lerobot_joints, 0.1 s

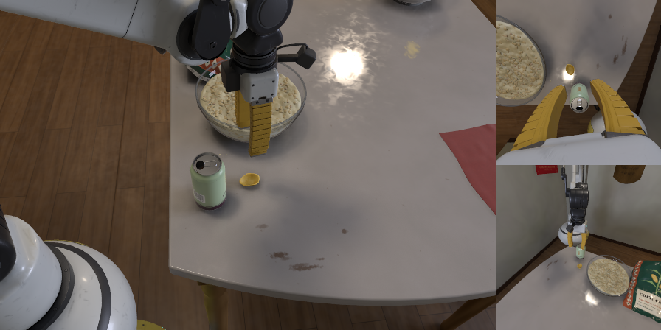R joints 63 9 122 0 90 16, 231 -401 181, -1 0 -100, -98 -19 1, 50. Torso joints 166. Camera -253 -327 706, 62 -9 -78, -12 -99 2
{"j1.pos": 63.1, "j2.pos": 8.5, "j3.pos": 121.8, "j4.pos": -0.5, "j5.pos": 90.2, "j6.pos": 15.9, "grip.pos": 45, "t1.pos": 165.6}

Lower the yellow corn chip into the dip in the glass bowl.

{"j1.pos": 61.8, "j2.pos": 12.7, "j3.pos": 127.5, "j4.pos": 0.0, "j5.pos": 89.8, "j6.pos": 23.2, "grip.pos": 45, "t1.pos": 165.6}
